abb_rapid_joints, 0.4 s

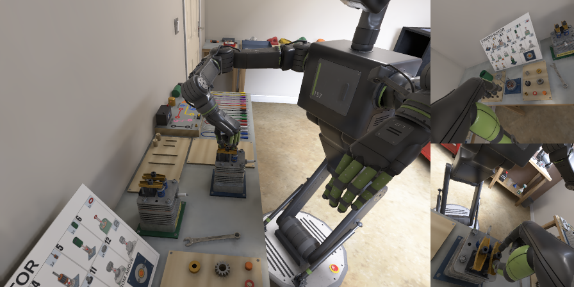R joints 87 26 -90 78 125 -88 -90, 441 -66 178, 0 0 -100, -78 63 1, 9, tips 15 29 124, 15 64 126, 6 43 74, -10 40 66, -21 39 60. L joints 54 71 -15 123 76 -102 37, 404 344 339, 0 0 -100, -100 0 0, 96, tips 15 12 123, 21 -106 124, 4 -106 125, -13 -107 122, -28 -104 102. Torso joints 445. Base. Camera 780 530 652, -36 -74 -56, -90 43 2
T_ROB_R: MoveAbsJ [87.5,26.0,-89.8,77.8,125.2,-88.2,-90.0], vmax, fine, tool0;
T_ROB_R: g_MoveTo 9.1;
T_ROB_R: Set_thumb [14.8,29.4,124.3];
T_ROB_R: Set_index [15.4,63.9,125.5];
T_ROB_R: Set_middle [6.5,43.2,73.8];
T_ROB_R: Set_ring [-9.9,40.1,66.3];
T_ROB_R: Set_little [-21.1,38.8,60.0];
T_ROB_L: MoveAbsJ [54.2,70.7,-15.4,123.4,75.9,-102.2,37.4], vmax, fine, tool0;
T_ROB_L: g_MoveTo 96.0;
T_ROB_L: Set_thumb [15.0,12.0,123.1];
T_ROB_L: Set_index [21.1,-105.7,124.2];
T_ROB_L: Set_middle [4.0,-106.2,125.3];
T_ROB_L: Set_ring [-12.6,-106.9,121.5];
T_ROB_L: Set_little [-28.2,-104.4,102.2];
Set_torso [444.8];
Set_base [0.0,0.0,0.0];

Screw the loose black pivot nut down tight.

T_ROB_R: MoveAbsJ [87.4,25.9,-89.7,77.6,125.3,-88.5,-90.5], vmax, fine, tool0;
T_ROB_R: g_MoveTo 2.4;
T_ROB_R: Set_thumb [14.8,34.4,124.3];
T_ROB_R: Set_index [15.4,58.9,125.5];
T_ROB_R: Set_middle [6.4,43.4,73.6];
T_ROB_R: Set_ring [-10.0,40.1,66.0];
T_ROB_R: Set_little [-20.8,38.7,60.1];
